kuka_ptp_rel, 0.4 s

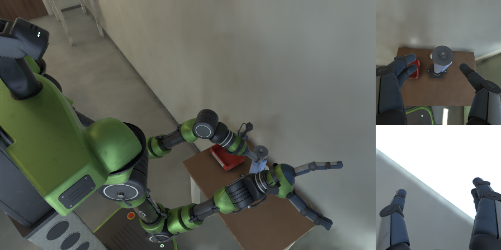R joints 46 1 134 38 1 85, 367 -637 1213, 13 -94 31, -56 -33 -76, 126, tips 0 -75 146, 12 74 147, -12 74 147. L joints -57 40 91 11 -74 113, 505 -370 1020, 66 -25 -71, -34 -94 1, 86, tips 0 52 145, 12 -51 147, -12 -51 147. Torso joints 505. Camera -57 -580 1797, 48 45 -75, 65 -76 -4

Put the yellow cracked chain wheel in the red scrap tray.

R: PTP_REL {A1 -0.11, A2 4.78, A3 0.08, A4 0.93, A5 -28.57, A6 5.19}
L: PTP_REL {A1 -0.69, A2 0.72, A3 -1.60, A4 -1.58, A5 0.91, A6 0.63}
L: GRIP(85.7)
